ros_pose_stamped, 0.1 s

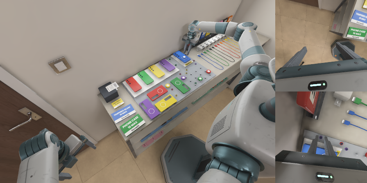R 527 -690 35, 0 0 -100, -98 17 0, 26. L 541 480 253, 0 0 -100, 0 -100 0, 128. Base. Camera 270 375 866, 38 -43 -82, -81 -59 -6
right_pose: {position: {x: 0.5272, y: -0.6899, z: 0.0354}, orientation: {x: 0.643, y: -0.766, z: 0.000, w: 0.001}}
right_gripper: {position: 0.0255}
left_pose: {position: {x: 0.5410, y: 0.4802, z: 0.2532}, orientation: {x: 1.000, y: 0.000, z: -0.001, w: 0.000}}
left_gripper: {position: 0.1280}
base: {forward: 0.0000, left: 0.0000, turn_left: 0.000}

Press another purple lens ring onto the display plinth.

right_pose: {position: {x: 0.5286, y: -0.6885, z: 0.0231}, orientation: {x: 0.643, y: -0.766, z: 0.000, w: 0.001}}
left_pose: {position: {x: 0.5412, y: 0.4803, z: 0.2531}, orientation: {x: 1.000, y: 0.000, z: -0.001, w: 0.000}}
base: {forward: 0.0000, left: -0.0001, turn_left: 0.001}
